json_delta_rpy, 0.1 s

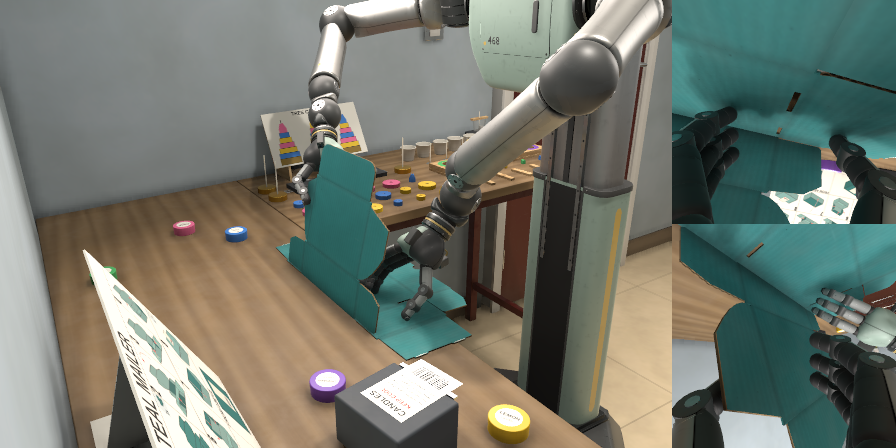R 536 -104 164, 41 71 -57, -84 53 6, 52, tips 0 -36 145, 23 34 147, 0 34 146, -23 34 146. L 519 120 27, 69 -1 -72, -12 98 -13, 92, tips 0 56 145, 23 -54 146, 0 -54 146, -23 -54 146. Base. Camera 1042 947 566, -42 -83 -37, -88 47 -5

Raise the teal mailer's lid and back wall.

{"right": {"position": {"x": 16.5, "y": 1.3, "z": 2.8}, "rotation": {"roll": 2.0, "pitch": 3.7, "yaw": -3.0}}, "left": {"grip": 0.74}}
